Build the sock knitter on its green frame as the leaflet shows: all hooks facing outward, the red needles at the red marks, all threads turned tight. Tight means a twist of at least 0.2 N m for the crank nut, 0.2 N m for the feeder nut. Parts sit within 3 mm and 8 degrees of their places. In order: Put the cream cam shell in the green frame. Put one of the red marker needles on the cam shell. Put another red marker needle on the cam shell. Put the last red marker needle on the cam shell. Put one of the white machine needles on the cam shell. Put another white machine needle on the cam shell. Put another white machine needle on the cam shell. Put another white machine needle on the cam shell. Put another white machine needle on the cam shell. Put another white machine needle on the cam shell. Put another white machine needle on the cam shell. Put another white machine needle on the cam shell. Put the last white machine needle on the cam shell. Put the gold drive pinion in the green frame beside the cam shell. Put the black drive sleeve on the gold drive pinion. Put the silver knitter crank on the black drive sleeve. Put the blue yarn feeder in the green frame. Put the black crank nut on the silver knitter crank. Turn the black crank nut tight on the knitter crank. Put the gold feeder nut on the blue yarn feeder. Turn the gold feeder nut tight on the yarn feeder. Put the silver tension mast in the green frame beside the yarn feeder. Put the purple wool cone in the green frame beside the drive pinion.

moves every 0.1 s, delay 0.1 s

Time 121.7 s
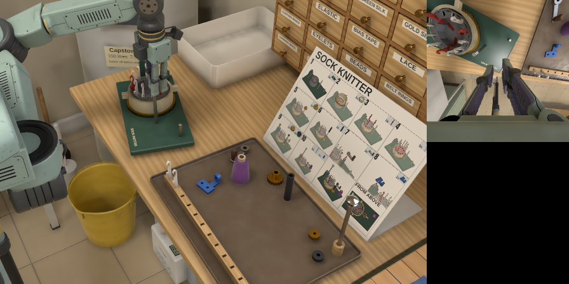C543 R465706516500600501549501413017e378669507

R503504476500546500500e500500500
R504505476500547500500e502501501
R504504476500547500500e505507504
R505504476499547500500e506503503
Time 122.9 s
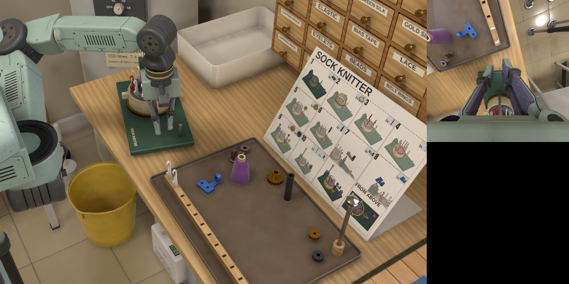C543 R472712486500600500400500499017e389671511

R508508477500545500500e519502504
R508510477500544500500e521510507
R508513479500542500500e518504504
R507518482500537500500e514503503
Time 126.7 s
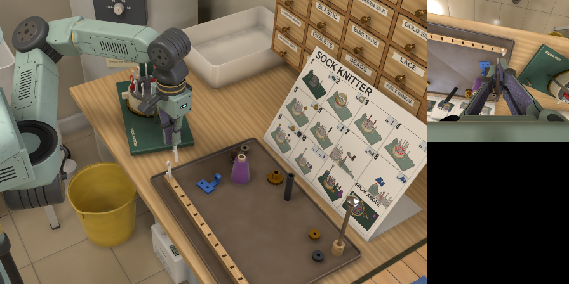C543 R479708480500600500426500567003e397668512

R502483547500457500500e484480489
R501487549501456500500e487482490
R500489549501456500500
R499490548501457500500e496497498
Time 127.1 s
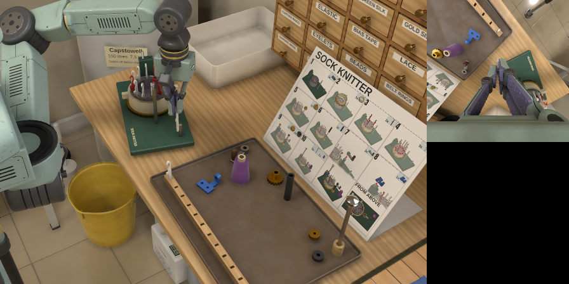C543 R479702501500600499400500509003e392660508

R497491548501456500500e498500499
R496492548501455500500e500503501
R494491548501455500500e501504502
R492492547501456500500
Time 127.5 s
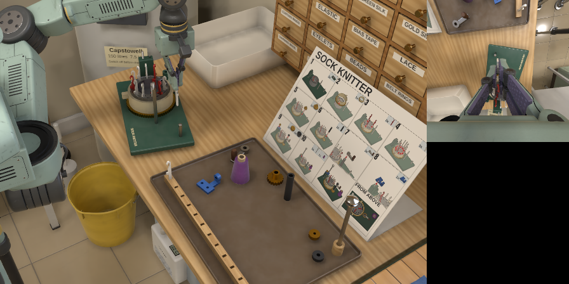C543 R477698521500600499416500446003e392662508

R490492546501457500500e501496498
R489492546501457500500e503499500
R487495546501457500500e505503503
R487500545501458500500
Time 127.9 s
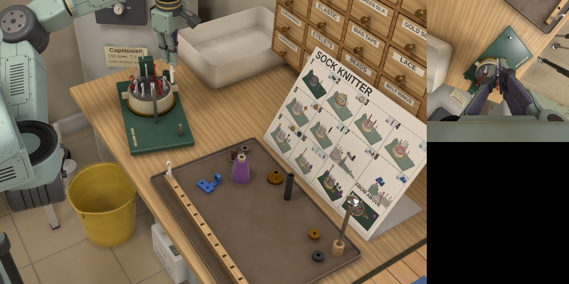C543 R472694541500600499466499406003e393661508

R488510541501461500500
R490519537501464500500
R492530529501473500500
R495536520500482500500
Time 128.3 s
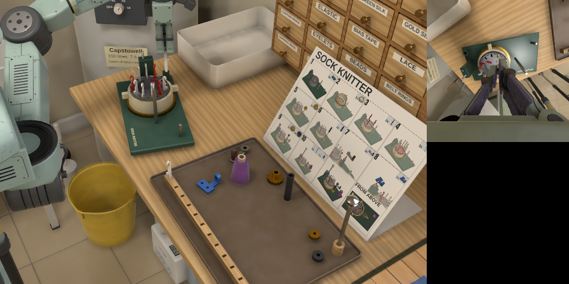C543 R468702557500600500517499401003e394664509

R498531510500491500500
R499522503501496500500
R499511500
R500504500500500500500
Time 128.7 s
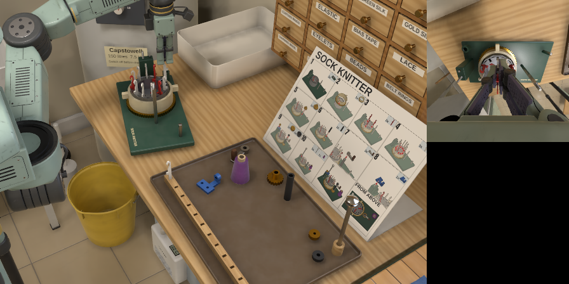C543 R467712559500600500526500403003e392668511

hold
hold
R500501500
R500503499
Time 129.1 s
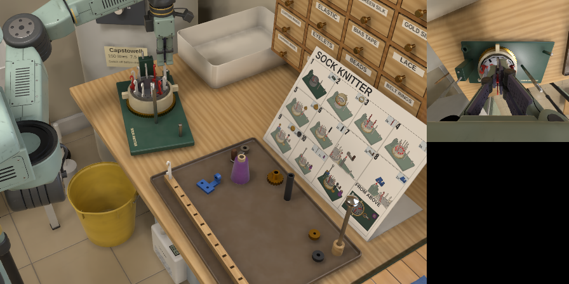C543 R467712559500600500526500403003e392668511

R500505500
R500506500
R500506500
R500505500
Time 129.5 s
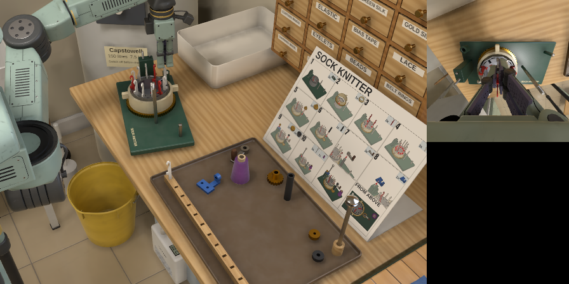C543 R467714559500600500526500403003e392669511

R500503500
hold
hold
hold
R500505500
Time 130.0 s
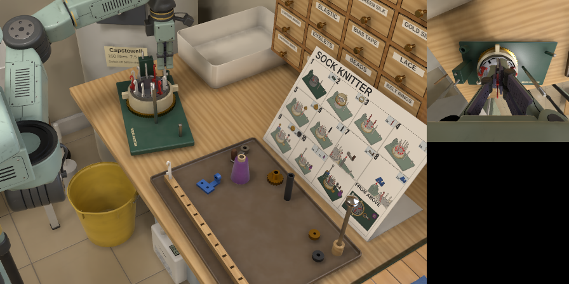C543 R467715559500600500526500403003e392669511

R500511500
R500515500
R500516500
R500512500
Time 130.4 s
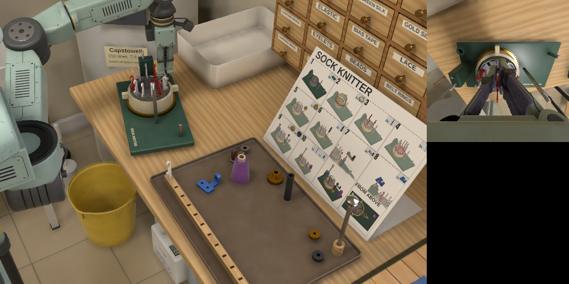C543 R467721559500600500526500403003e391672512

R500506500
R500502500
hold
hold
R500500500500500500510
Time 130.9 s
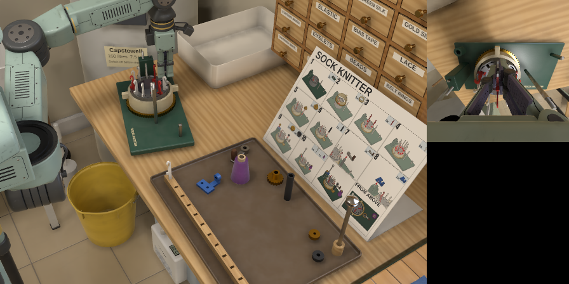C543 R467722559500600500526500403003e390673512

R500500500500500500506
hold
hold
hold
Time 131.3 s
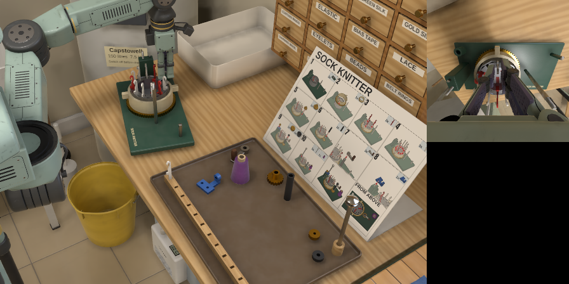C543 R467722559500600500526500403012e390673512

hold
R500492500
R501482499500502500500
R502470494500506500500
R503462487500512500500
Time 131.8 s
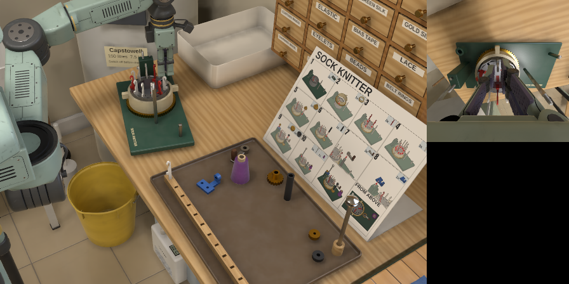C543 R467717559500600500523500403012e391669511

R506464478500523500500
R508472469500532500505
R510485462500539501500
R510496459500542501500
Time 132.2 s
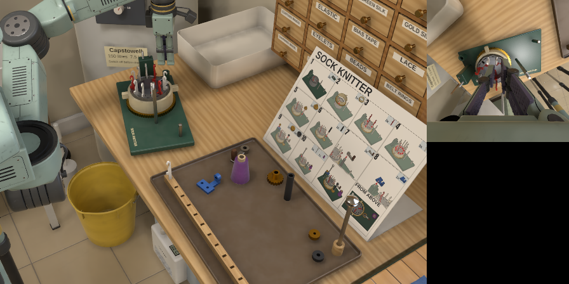C543 R470703548501600500486500401015e391665509

R511503457499544500500
R510506457499545500500
R509508456499545500500
R507509456499544500500e499509503
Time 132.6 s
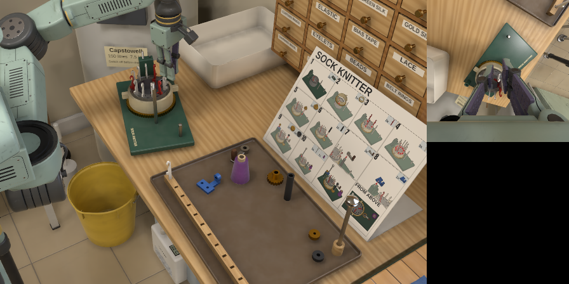C543 R474705530500600501428501431017e389669510

R505509456499544500500e497499499
R503509455499546500500e499501500
R501508456499545500500e501509503
R500509455499546500500e501505502
